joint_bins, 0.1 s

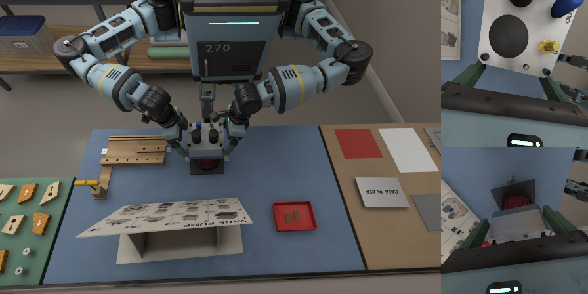R joints 102 53 -92 114 93 -70 -30, 436 -185 970, 1 30 -95, -100 1 -1, 106. L joints 112 16 -102 99 -85 63 172, 436 -37 973, 0 -27 -96, -100 -1 0, 106. Torso joints 473. Base. Camera 880 -94 1643, -52 5 -85, 6 100 2

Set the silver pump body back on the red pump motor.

128 128 128 128 128 128 128 237 128 128 128 128 128 128 128 238 128 128 128 128
